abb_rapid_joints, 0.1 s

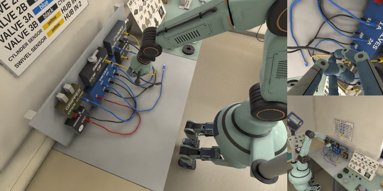R joints -4 10 107 -15 37 35, 502 -2 186, 30 -12 -94, 89 -33 33, 18, tips 0 29 102, 9 2 142, -14 0 143. Torso joints 216. Base. Camera 312 435 787, 17 -49 -86, -94 -34 1
MoveAbsJ [-3.8,9.8,106.7,-14.9,37.0,34.6], vmax, fine, tool0;
g_MoveTo 18.0;
Set_thumb [0.0,28.6,102.3];
Set_index [8.7,1.7,142.1];
Set_middle [-13.6,0.2,143.1];
Set_torso [215.7];
Set_base [0.0,0.0,0.0];

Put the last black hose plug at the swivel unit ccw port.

MoveAbsJ [-6.6,12.3,101.0,-11.0,38.8,24.7], vmax, fine, tool0;
g_MoveTo 2.8;
Set_thumb [0.0,28.6,101.9];
Set_index [-10.3,-3.1,129.2];
Set_middle [2.7,0.7,135.6];
Set_base [-0.1,0.0,0.0];
